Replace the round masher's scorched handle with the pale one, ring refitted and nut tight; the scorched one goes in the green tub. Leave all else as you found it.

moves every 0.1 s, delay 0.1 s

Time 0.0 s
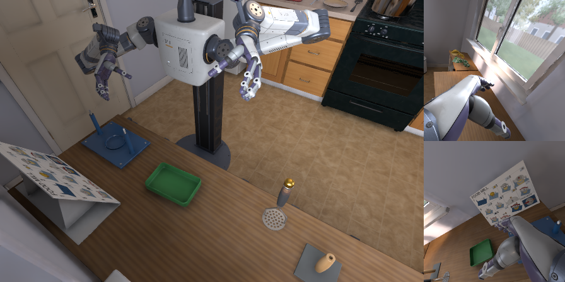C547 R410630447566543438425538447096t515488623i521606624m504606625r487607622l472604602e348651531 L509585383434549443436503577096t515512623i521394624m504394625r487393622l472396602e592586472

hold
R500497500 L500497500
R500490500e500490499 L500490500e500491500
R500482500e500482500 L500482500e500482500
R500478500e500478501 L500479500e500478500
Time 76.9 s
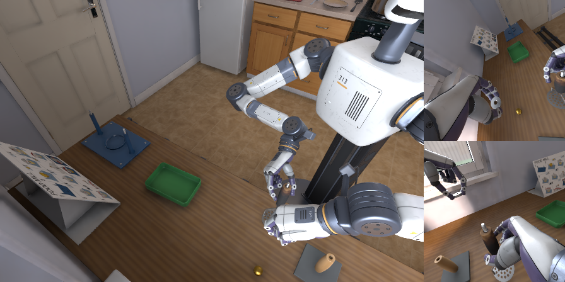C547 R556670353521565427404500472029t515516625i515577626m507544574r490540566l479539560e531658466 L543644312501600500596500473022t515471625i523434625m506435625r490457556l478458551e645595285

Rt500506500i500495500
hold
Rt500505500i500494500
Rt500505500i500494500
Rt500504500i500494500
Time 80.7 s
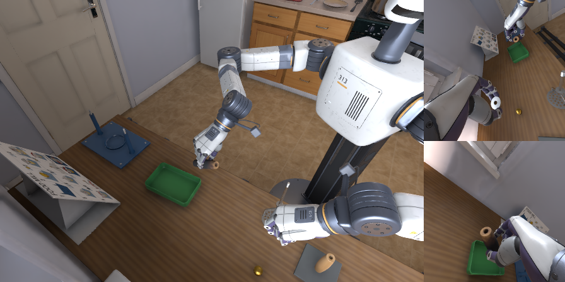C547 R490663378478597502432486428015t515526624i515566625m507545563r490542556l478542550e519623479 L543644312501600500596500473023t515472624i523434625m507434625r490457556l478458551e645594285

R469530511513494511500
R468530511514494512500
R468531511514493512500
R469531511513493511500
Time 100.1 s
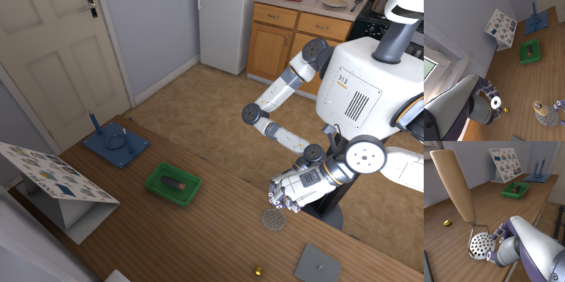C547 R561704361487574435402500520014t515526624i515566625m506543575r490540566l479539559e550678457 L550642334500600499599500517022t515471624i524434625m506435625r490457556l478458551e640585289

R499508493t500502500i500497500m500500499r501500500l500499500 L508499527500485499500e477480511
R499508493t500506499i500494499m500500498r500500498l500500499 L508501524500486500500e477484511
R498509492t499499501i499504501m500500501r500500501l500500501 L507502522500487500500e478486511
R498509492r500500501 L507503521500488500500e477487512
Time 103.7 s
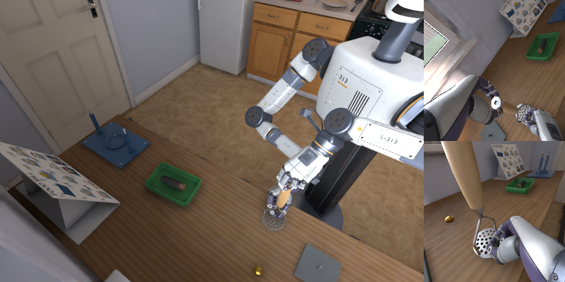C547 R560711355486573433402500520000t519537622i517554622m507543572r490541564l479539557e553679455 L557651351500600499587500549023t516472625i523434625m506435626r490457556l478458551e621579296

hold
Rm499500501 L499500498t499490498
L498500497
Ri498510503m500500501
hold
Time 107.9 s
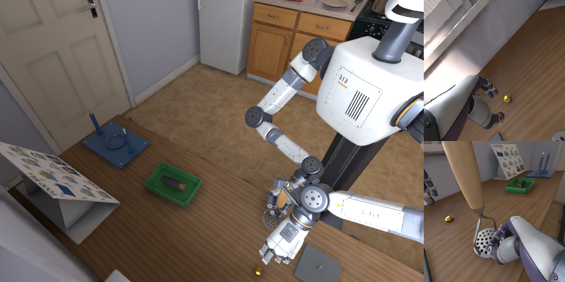C547 R560711355486573433402500520000t519536622i517555622m507543573r490541564l479539558e553679455 L541689313500600500574500567042t515482624i524425625m506425625r490460566l479461559e623605289

L480538481500496500500e480520506
L487524488
hold
L499501499
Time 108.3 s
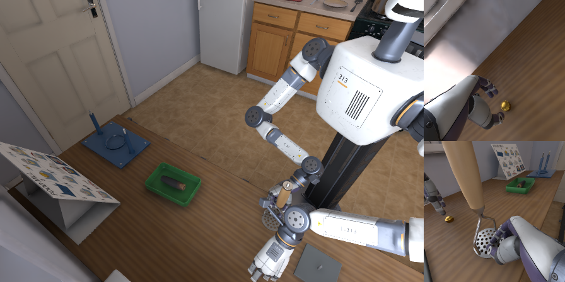C547 R560711355486573433402500520000t519536622i517555622m507543573r490541564l479539558e553679455 L536699308500600500572500569042t515482624i524425625m506425625r490460566l479461559e618610290

L499501500
L498503500
L498511500
L499520500500500501500
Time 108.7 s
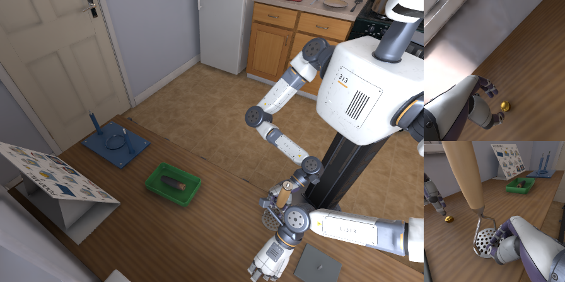C547 R560711355486573433402500520000t519536622i517555622m507543573r490541564l479539558e553679455 L536700308500600500572500570042t515482624i524425625m506425625r490460566l479461559e618611290

L499521499
L499519499
L499517499
L499516499e496506502
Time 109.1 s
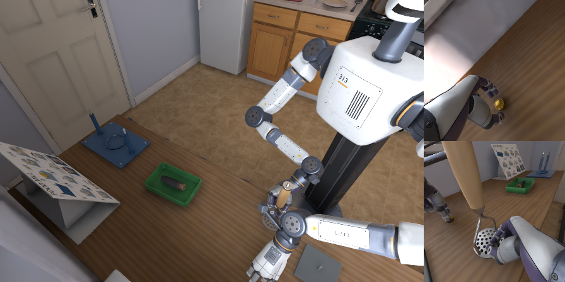C547 R560711355486573433402500520000t519536622i517555622m507543573r490541564l479539558e553679455 L536708308499600500572501569042t515482624i524425625m506425625r490460566l479461559e616616291

L499511499e496503502
hold
hold
hold
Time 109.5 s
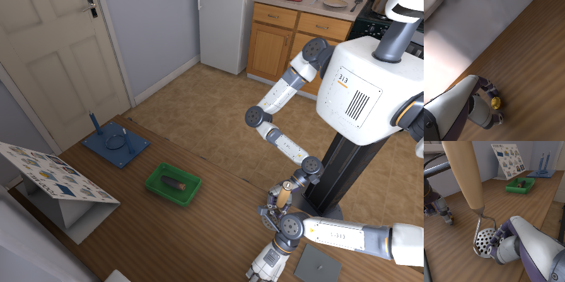C547 R560711355486573433402500520000t519536622i517555622m507543573r490541564l479539558e553679455 L536711308499600500572501570042t515482624i524425625m506425625r490460566l479461559e615617292

Lt500495500i500504500m500505500
hold
Li500504500m500505500
Lt500496500i500504500m500505500
Li500504500m500505500
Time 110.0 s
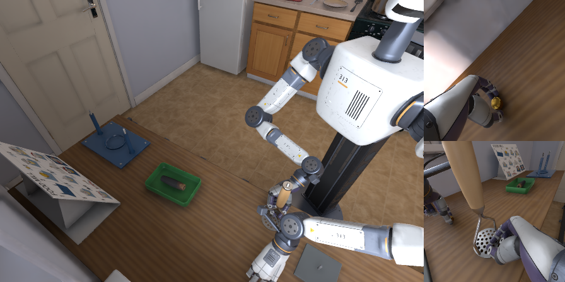C547 R560711355486573433402500520000t519536622i517555622m507543573r490541564l479539558e553679455 L536711308499600500572501570033t515478624i524429625m506430625r490460566l479461559e615617292

Lt500497500i500504500m500505500
Lt500496500i500504500m500505500
Li500504500m500505500
Lt500496500i500504500m500506500
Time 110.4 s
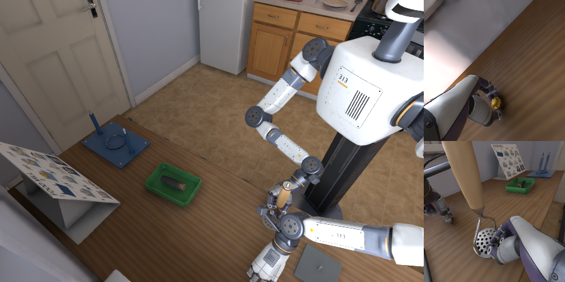C547 R560711355486573433402500520000t519536622i517555622m507543573r490541564l479539558e553679455 L536711308499600500572501570023t515474624i524434625m506436626r490460566l479461559e615617292

Lt500501500i500504500m500500499
Li500505500
Lt500494499i500501500m500505499
Lt501482495i499505498m500510497r500499498l500500498
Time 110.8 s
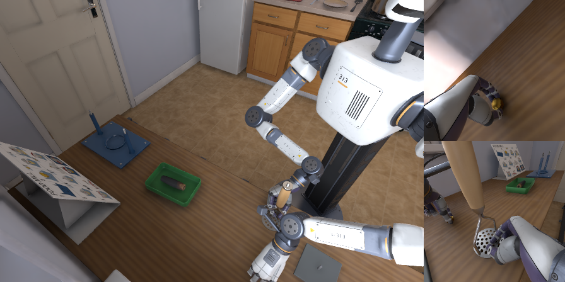C547 R560711355486573433402500520000t519536622i517555622m507543573r490541564l479539558e553679455 L536711308499600500572501570022t515475624i524438626m506437625r490460566l479461559e615617292

Lt501481495i499505498r500500497
L499499499t502480494i499507497m500510496r500500497l501500497
L499487499t502480494i499508497m499511495r500500497
L500473500501499499500r500500497l501500498
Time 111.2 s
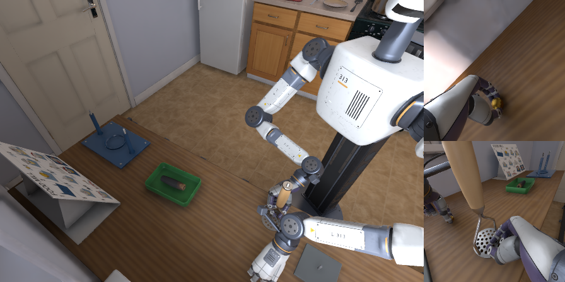C547 R560711355486573433402500520000t519536622i517555622m507543573r490541564l479539558e553679455 L536710308499600500572501570018t516472624i524438625m507439626r490460563l479461557e616616291

Re502502500 L504464501501495499500t501480494r500500497l500500498e507479497
L508461502500490499500t501479493i498509497m500511495r500500497l500500498e506477498
Re501502499 L511457503500486499500t502476492i498510497m500513494l500500498e507478498
L514456504500483499500t502474490i498511496m500514493r500499497l500499498e508479498
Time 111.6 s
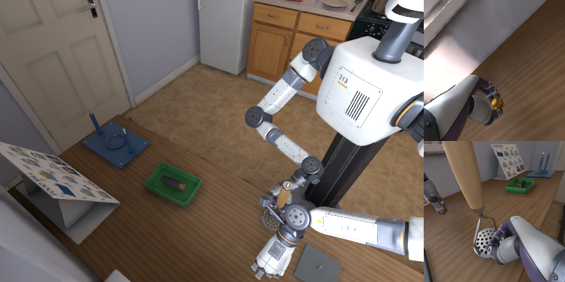C547 R560711355486573433402500520000t519536622i517555622m507543573r490541564l479539558e553680455 L538694309500600500565500576018t516472624i524438625m506439625r490460559l479461554e619607290

L515453504500481500500t502472490i498512496m499515493l500499498e507477499
L516455505500481499500e504479501
L515454505500480499500t502473490r499499499l500499499e502478503
L514456507501480499500e500479504
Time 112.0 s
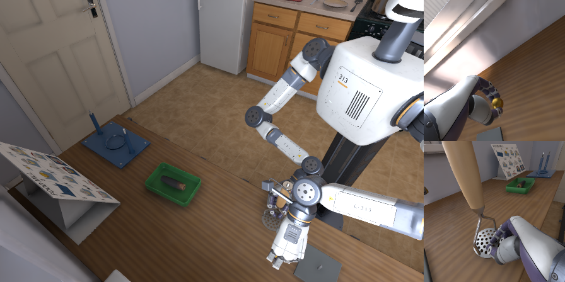C547 R560711355486573433402500520000t519536622i517555622m507543573r490541564l479539558e553679455 L545674311499600500541500591017t516471624i524438625m506439625r490459557l479460552e622598290

L512457512501480499500e495480506
L510461518500481499500r500498499l500499499e488482509
L506465525500481499500e481479514
L503469531500481499500e475468522
